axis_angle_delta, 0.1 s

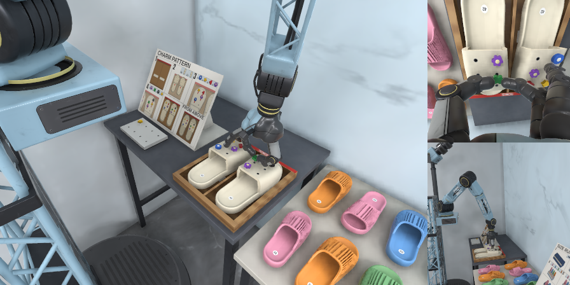R 506 -221 879, 1 11 -99, 1 99 11, 11, tips 0 -20 158, 30 100 174, 0 15 160, -30 101 174. Camera -1 -584 1399, 53 59 -61, 75 -67 1

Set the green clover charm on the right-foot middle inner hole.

position: -0.2 0.0 -0.7; rotation: -0.84 0.05 0.54 0.1; gripper: 0.0; thumb: 0.0 0.2 -0.1; index: 0.0 0.0 0.0; middle: 0.0 -0.4 -0.2; ring: 0.0 0.0 0.0
